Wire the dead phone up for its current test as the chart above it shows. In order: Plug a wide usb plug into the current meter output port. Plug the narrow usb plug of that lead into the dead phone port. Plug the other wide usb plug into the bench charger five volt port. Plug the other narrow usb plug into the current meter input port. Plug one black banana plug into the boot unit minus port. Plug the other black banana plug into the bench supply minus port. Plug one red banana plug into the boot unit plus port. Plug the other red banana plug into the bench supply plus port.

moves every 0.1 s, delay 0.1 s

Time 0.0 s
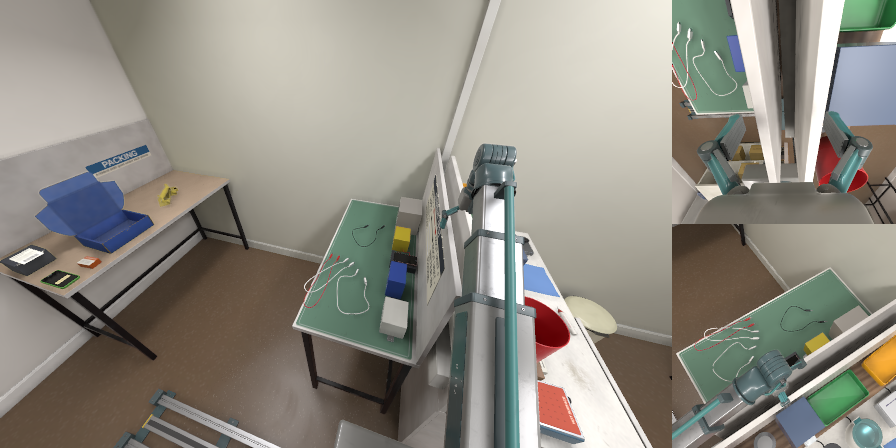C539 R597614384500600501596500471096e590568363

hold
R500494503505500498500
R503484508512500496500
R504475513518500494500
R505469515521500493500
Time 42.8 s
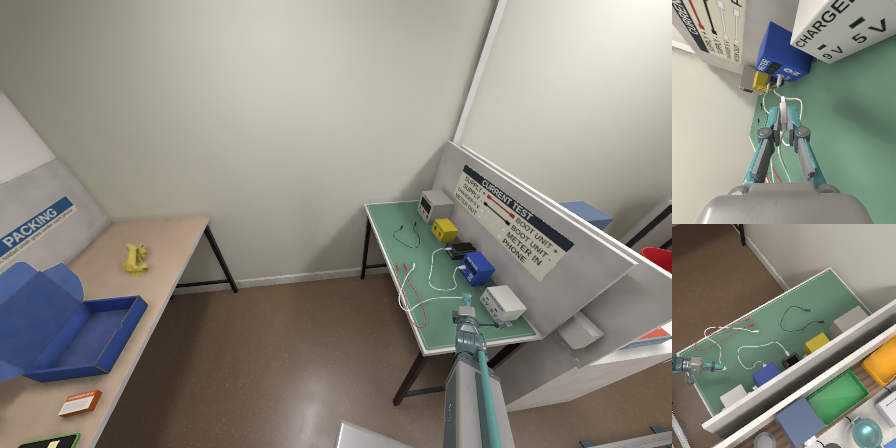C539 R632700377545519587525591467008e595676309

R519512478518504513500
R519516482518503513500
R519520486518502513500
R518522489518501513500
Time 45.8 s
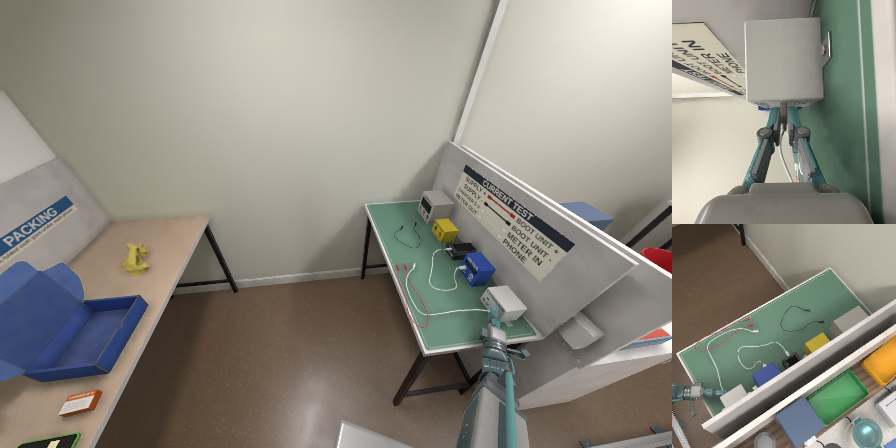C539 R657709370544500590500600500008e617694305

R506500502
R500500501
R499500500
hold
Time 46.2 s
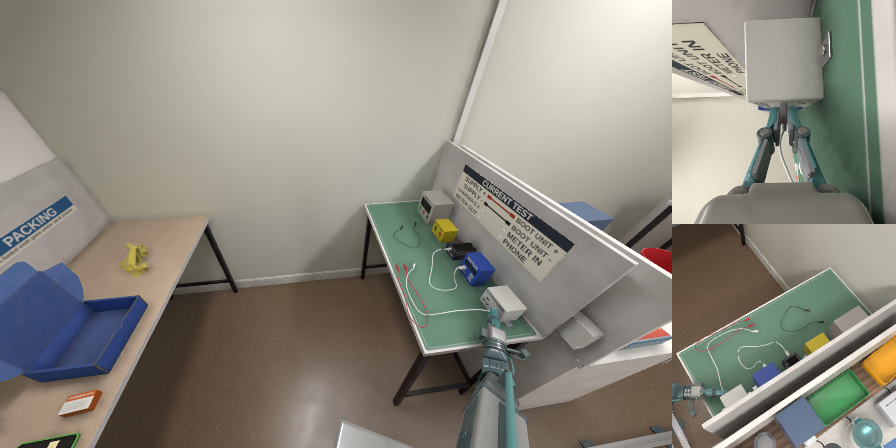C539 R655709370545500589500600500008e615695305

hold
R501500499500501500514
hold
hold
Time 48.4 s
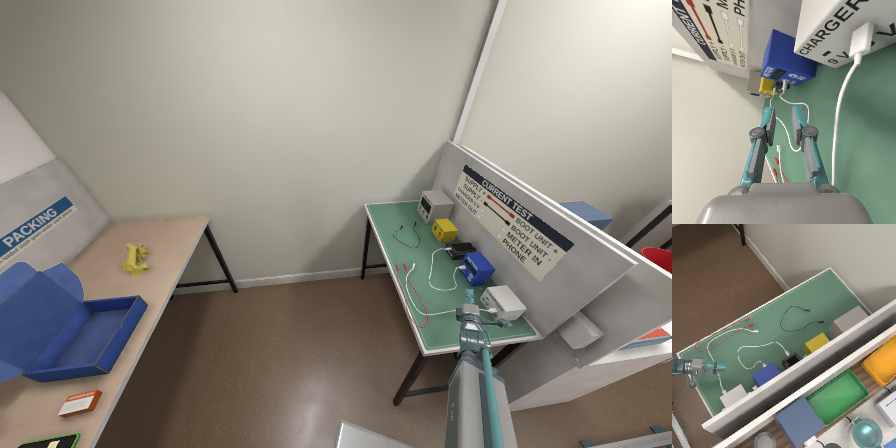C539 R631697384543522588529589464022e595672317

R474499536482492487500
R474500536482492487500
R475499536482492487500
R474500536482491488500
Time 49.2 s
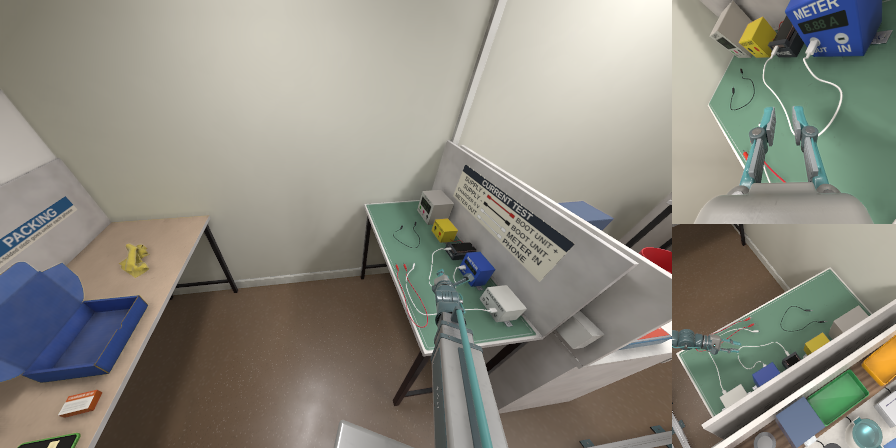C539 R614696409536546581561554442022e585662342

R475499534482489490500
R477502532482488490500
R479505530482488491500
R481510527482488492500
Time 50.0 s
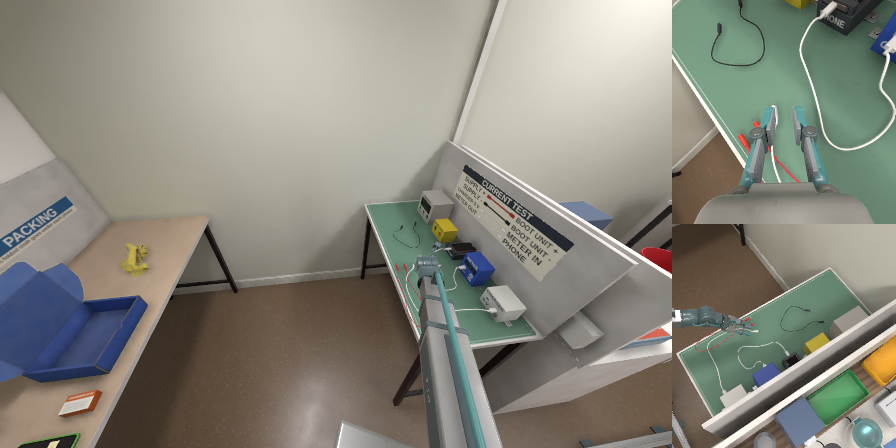C539 R600701428528572564584514448022e578656370

R490520513484489496500
R493515508488492498500
R496509505492495499500
hold
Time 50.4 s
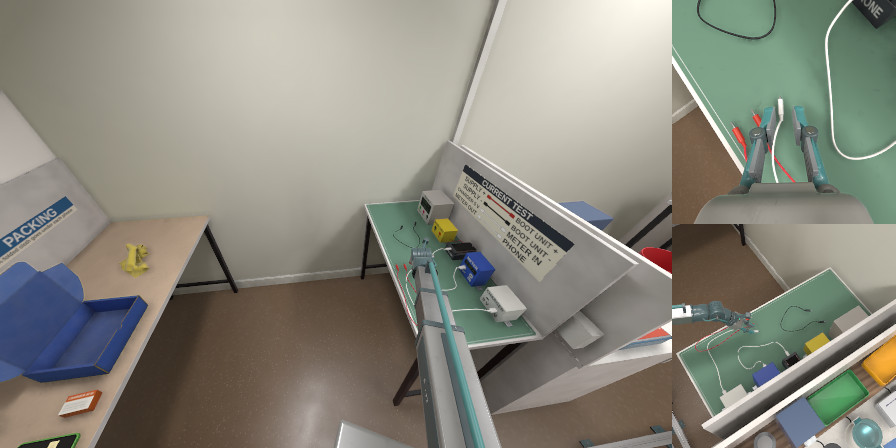C539 R596707432524581553590501457022e577656378

hold
R500501500
hold
hold
hold
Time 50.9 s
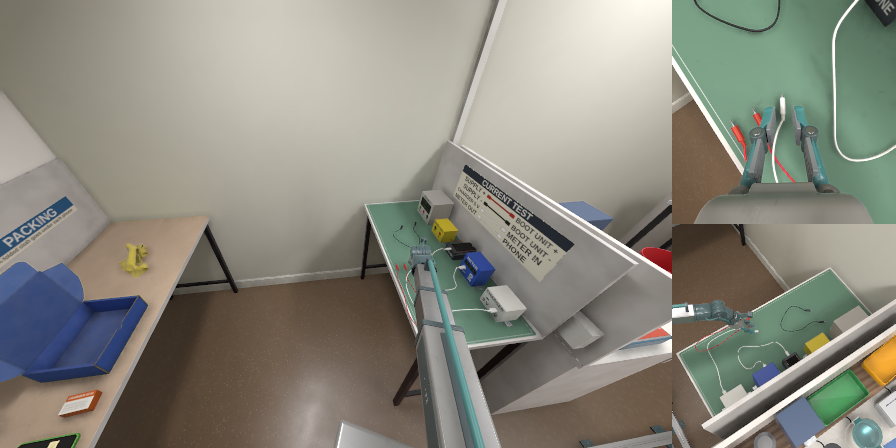C539 R596708433524582552591500458022e577657379

R501508505500501500500
R503516509
R503522510
R502520507500501500500
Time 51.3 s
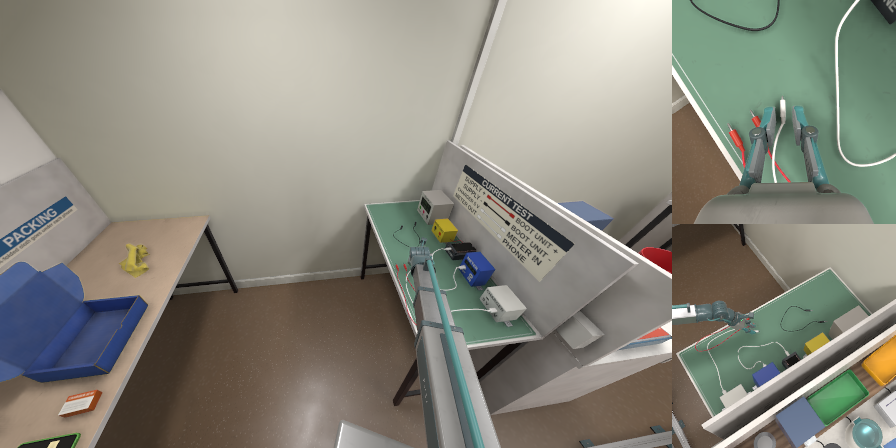C539 R596711434524582552591500458022e578658380

R501513503
hold
hold
R500500500500500500478
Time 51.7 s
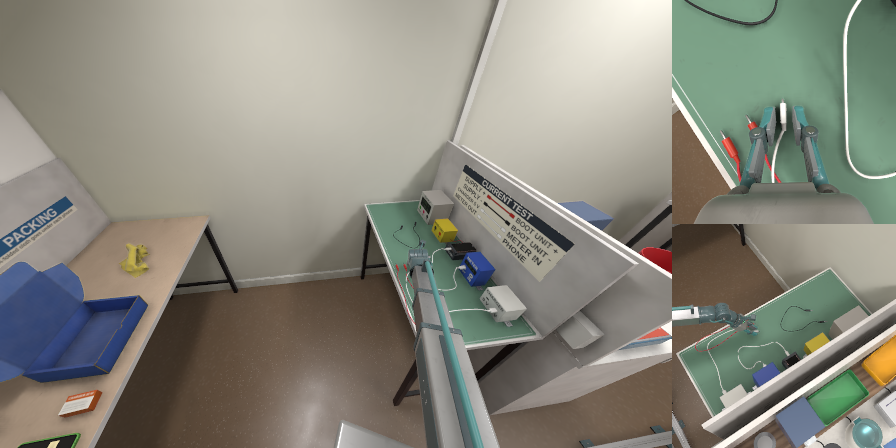C539 R597715436525582552590500457022e578663382

hold
hold
hold
hold
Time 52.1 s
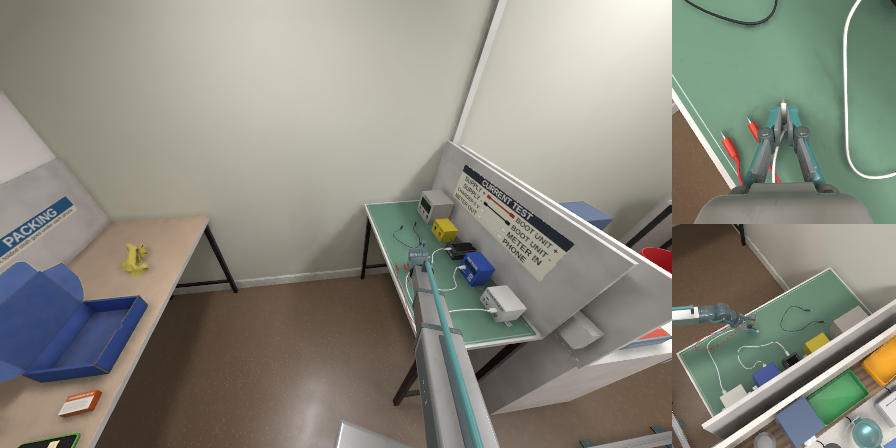C539 R597715436525582552590500457007e578663382

hold
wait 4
R502488499503502501500
R504476498506504502500
R508471495511507504500
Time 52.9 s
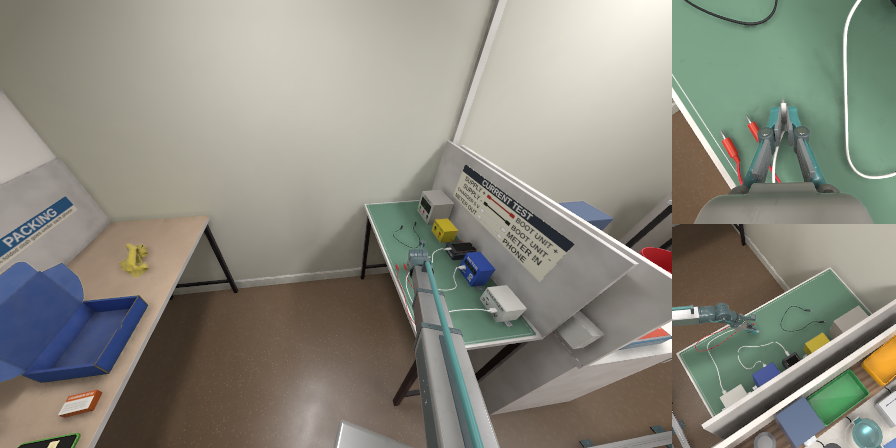C539 R597714435525581553590501456006e578661381

R510475494515510506500
R513481493517511508500
R513483493518511508500
R514485492518511509500
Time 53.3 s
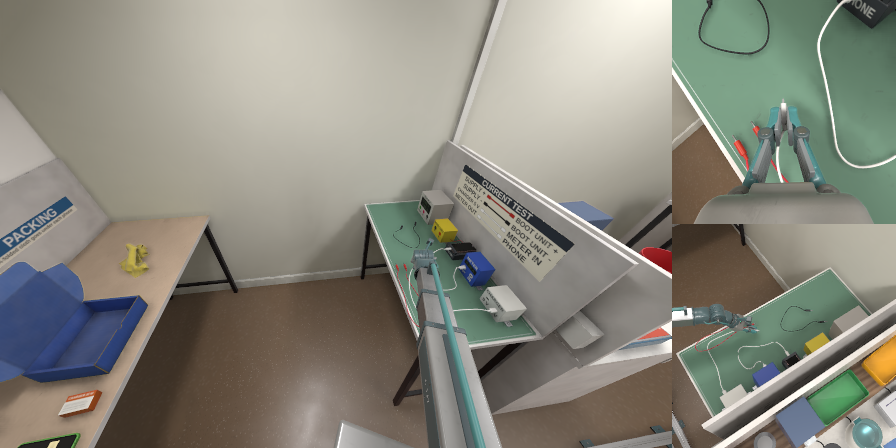C539 R601705434525574563584516448006e581658373

R514487491518511509500
R516490489517511509500
R517493487517511510500
R519495486517512510500
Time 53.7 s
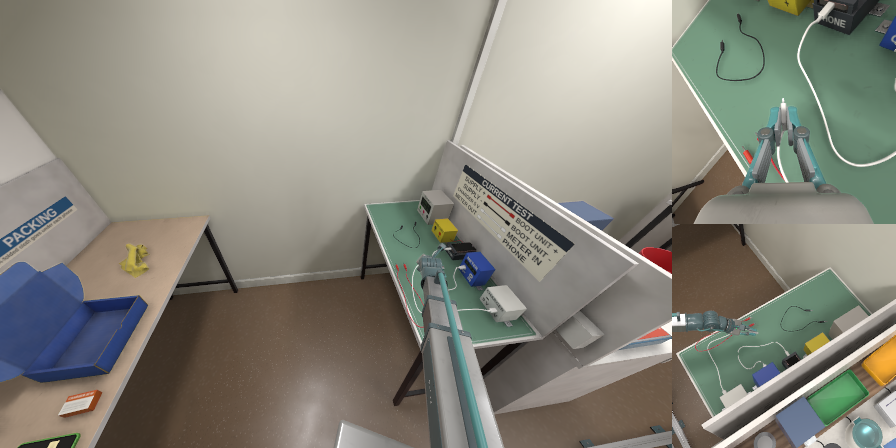C539 R606701430527562574574536443006e584660364

R520497484517512510500
R521498484516511511500
R521499483516510511500
R522499483516510511500
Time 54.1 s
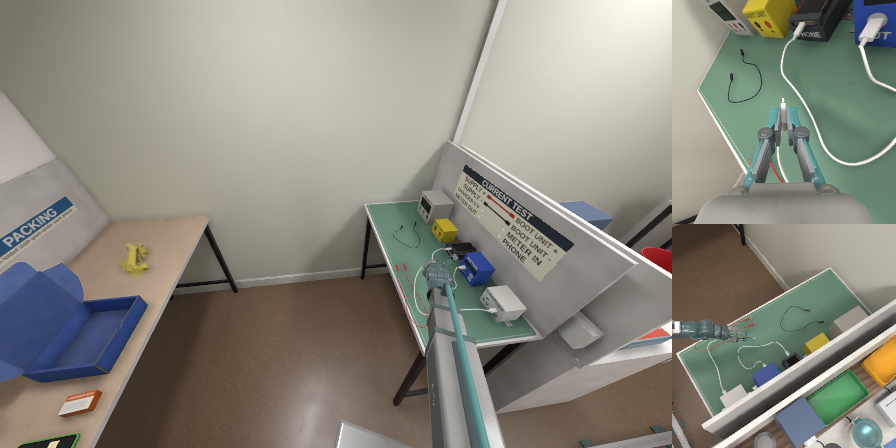C539 R613700425530550581560556443006e588665355

R521500483517511511500
R522499483517510511500
R521499483517510511500
R522500483517509511500
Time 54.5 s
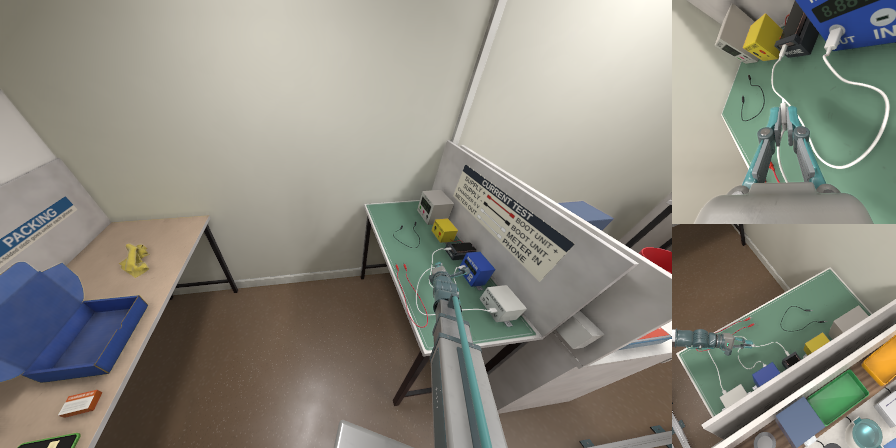C539 R620699419535538586544574449006e592670348

R522502484517509511500
R521504486517508512500
R521506487518508512500
R520509489518507512500
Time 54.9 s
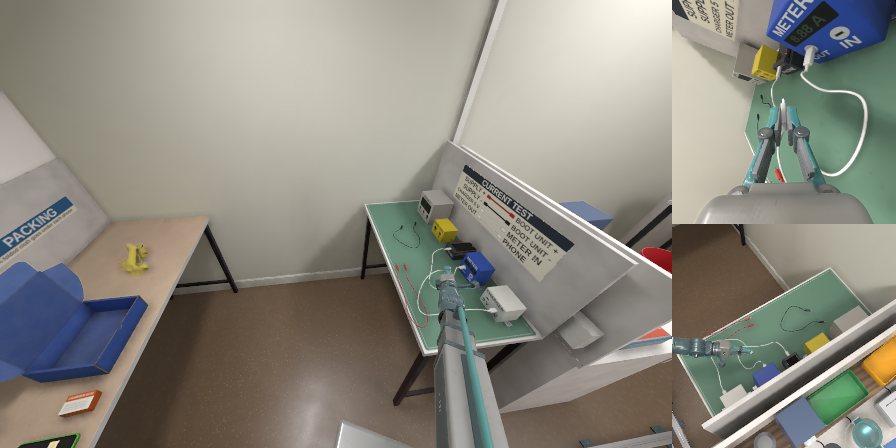C539 R627700414539525588528588462006e596677342

R520511491518506512500
R519513493518505512500
R518515494518505512500
R518516495518505511500
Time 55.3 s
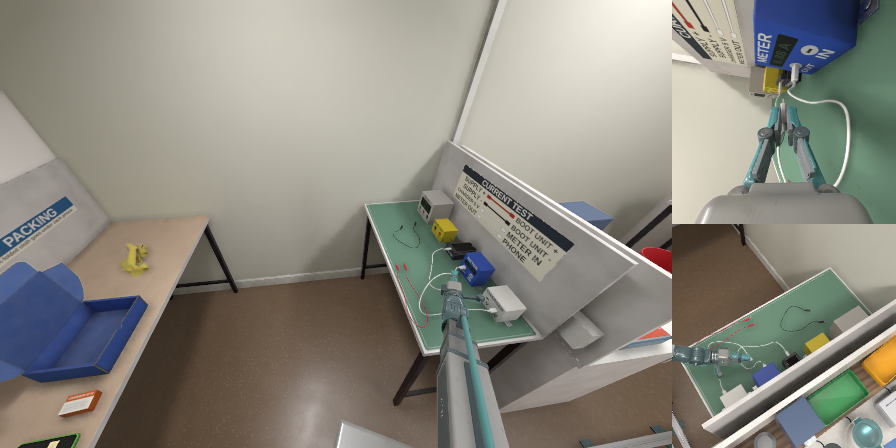C539 R634704411543512590512597481006e600687340

R517517496518504511500
R514512498513503508500
R510506500
R507501500
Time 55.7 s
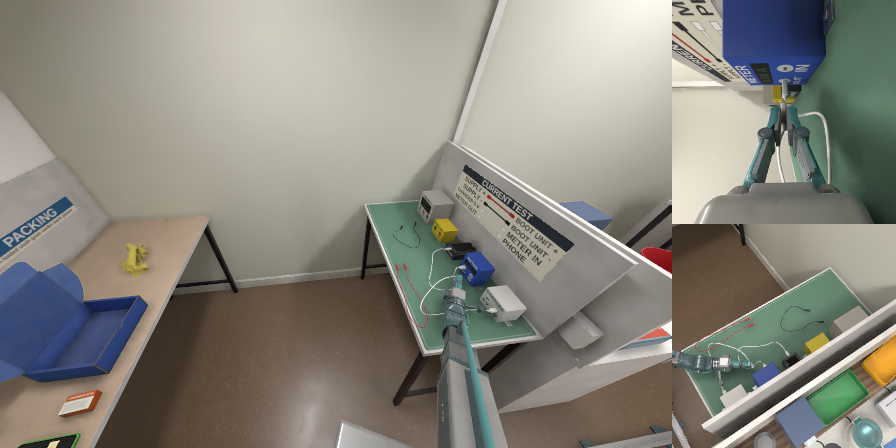C539 R639709410546500589500600500006e603696341

R505500500
R504500500
hold
hold
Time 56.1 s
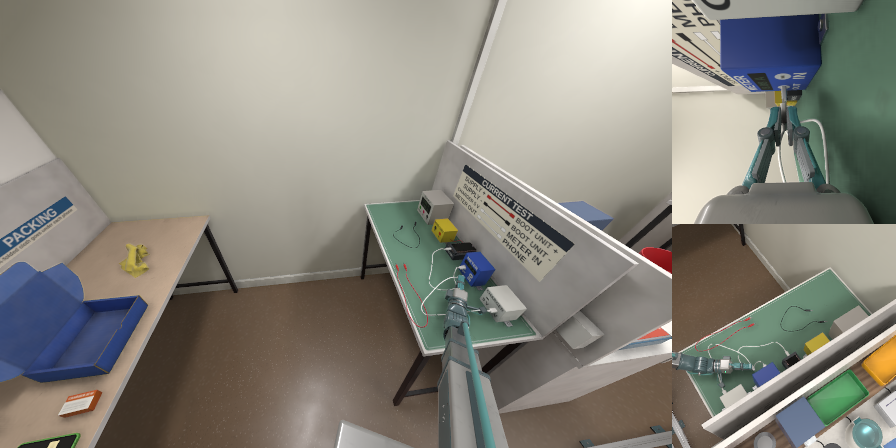C539 R641709410546500589500600500006e604696341

hold
R509500502
R518500503500499500500
R522500503
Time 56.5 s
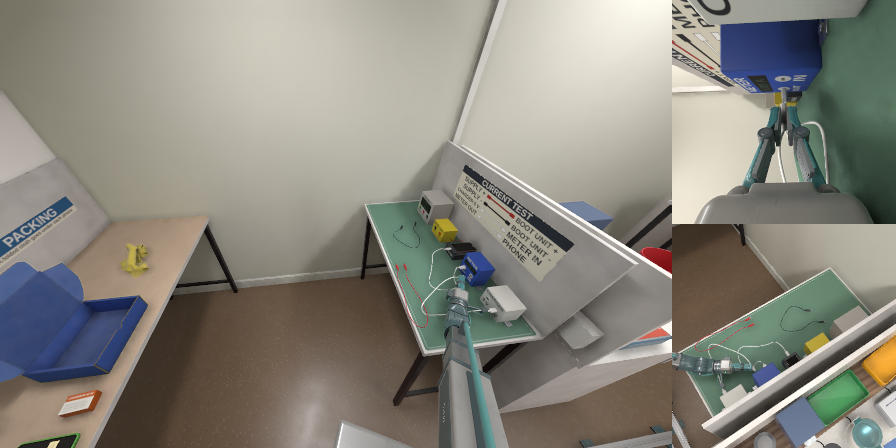C539 R644709410546500589500600500006e607696341

R520500503
R515500502
R512500502
R512500501
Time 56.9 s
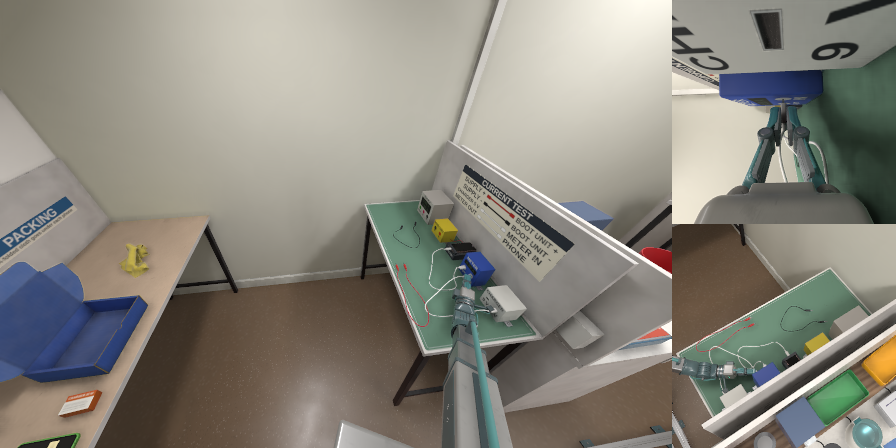C539 R649709411545500589500600500007e611697342

R514500502
R513500502
hold
R509500502
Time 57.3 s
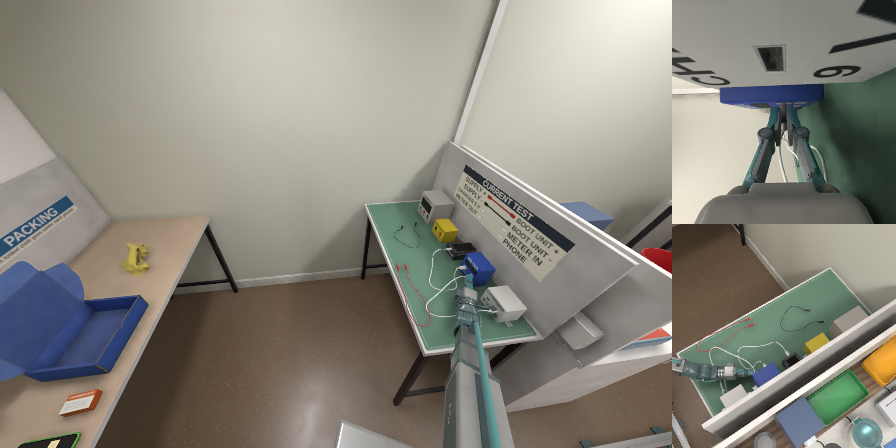C539 R651709411544500590500600500006e614697342

hold
hold
R512500502
R514500502
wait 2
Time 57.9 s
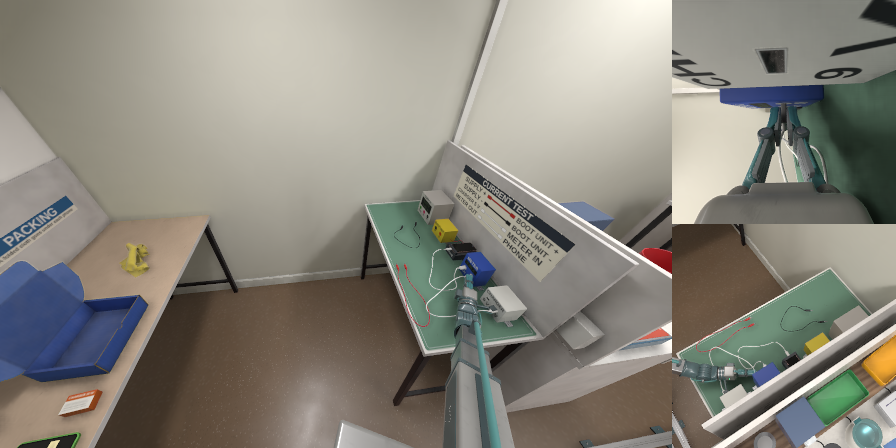C539 R651709411544500590500600500006e615697342

hold
R506500502
R500500501
R499500500
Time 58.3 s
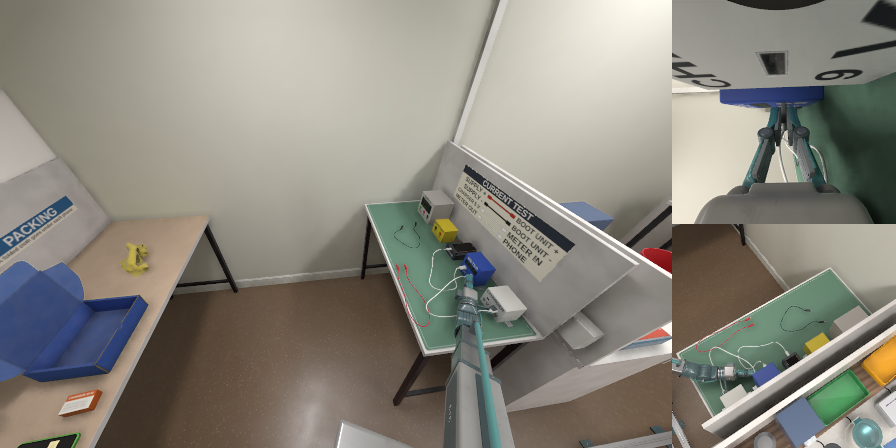C539 R650709411544500590500600500006e614697342

hold
R501500499
hold
hold
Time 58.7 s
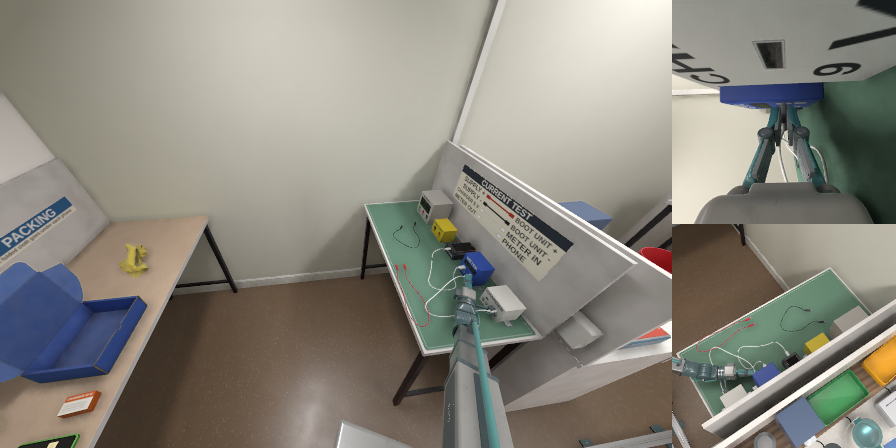C539 R650709411545500589500600500006e613697342

R501500499500501500515
hold
hold
hold
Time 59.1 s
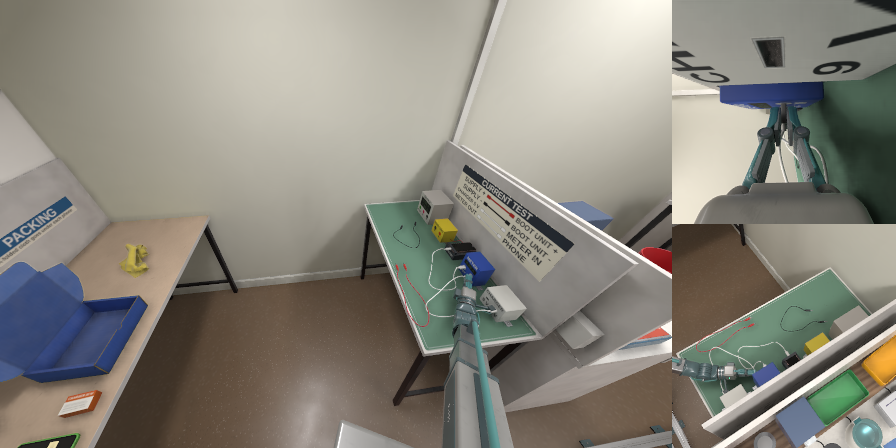C539 R650709411546500589500600500014e612697342

hold
hold
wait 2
R492499490
R484495481
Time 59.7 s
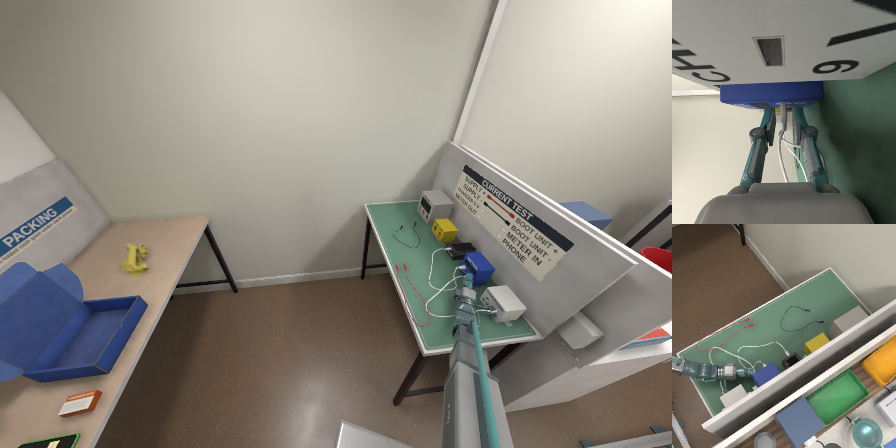C539 R650709411546500589500600500022e612697342

R476479480499500500500
R473463491497499499503
R471460512492497495500
R469468531487495492500
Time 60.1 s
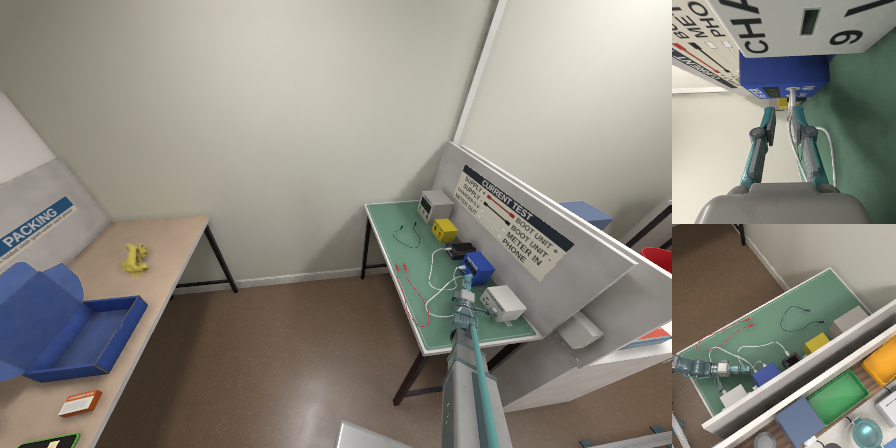C539 R642701406545501589501600498023e604687337

R470478543483494489500
R470485548482493488500
R471488549482492487500
R472490549482491487500
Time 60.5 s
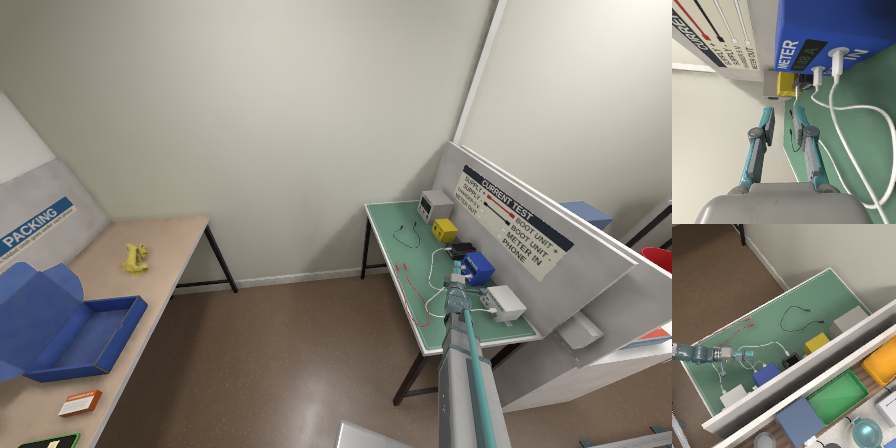C539 R633694418541512591512598482025e600677346

R474492549482491487500
R476494550482491487500
R477498552482492488500
R478502554482491488500
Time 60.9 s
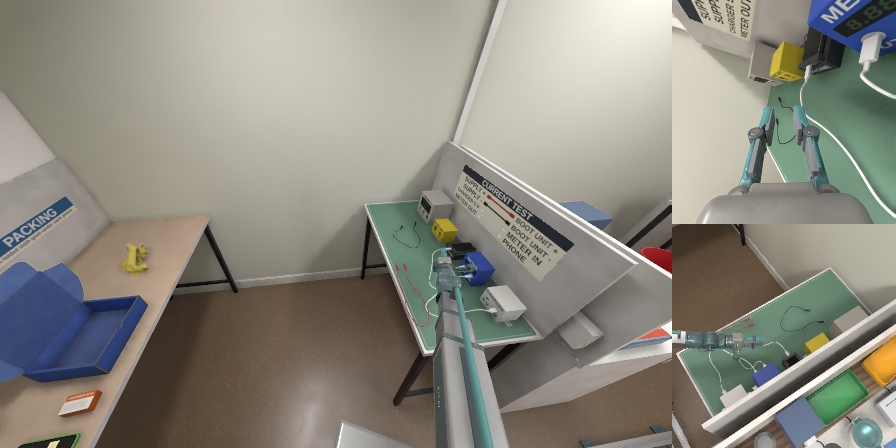C539 R623691437534527590532587462025e595667366

R479505554481491489500
R480505554481490489500
R480505553481490489500
R481504553482490489500
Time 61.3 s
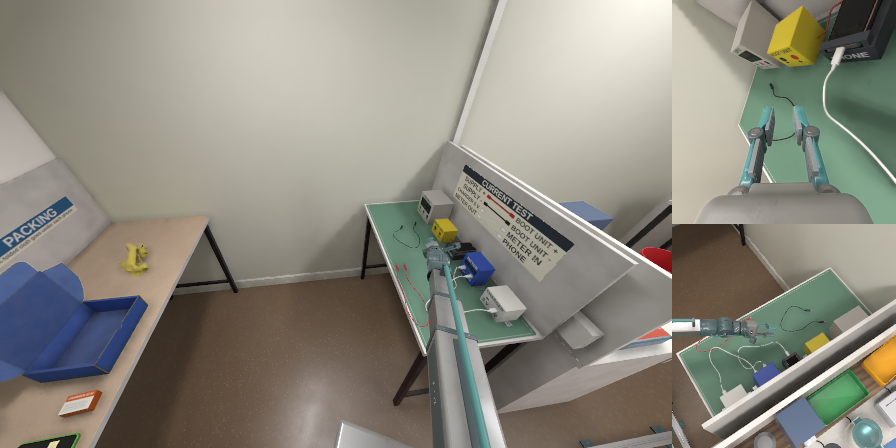C539 R616692456529543585547571448025e592662386

R481505553482490489500
R482505552482490489500
R482505552482489490500
R483505551482489490500
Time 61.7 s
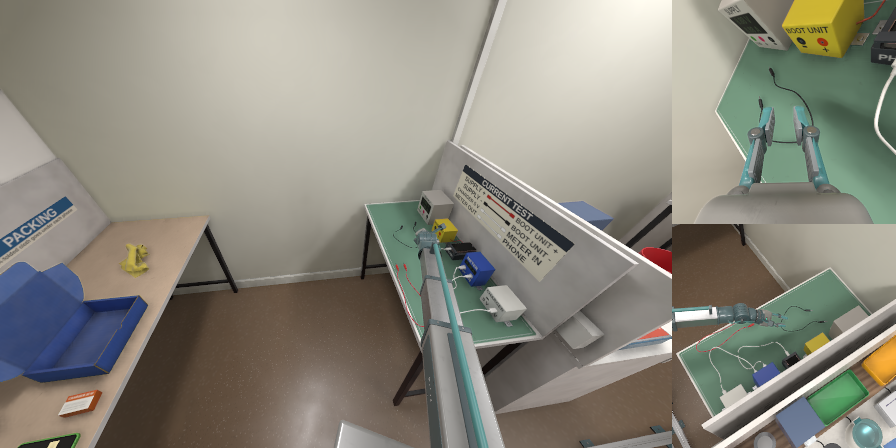C539 R609694474526557578562552441025e588657408

R482505551482488491500
R482506550481488491500
R484507547481488491500
R485511543481489492500
